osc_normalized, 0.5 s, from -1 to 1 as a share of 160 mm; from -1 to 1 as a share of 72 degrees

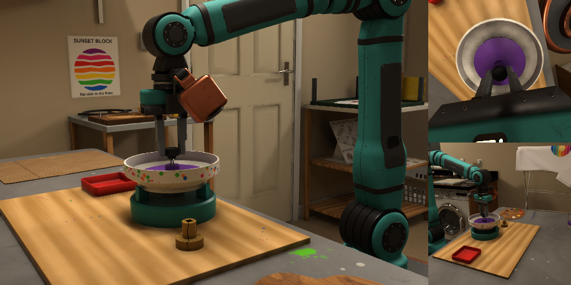R 531 -298 147, 0 0 -100, -81 59 0, 31. Camera 1222 253 316, -83 -54 -18, -54 84 -2

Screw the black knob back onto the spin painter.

[0.003, 0.001, -0.057, 0.000, 0.000, 0.000, 0.53]
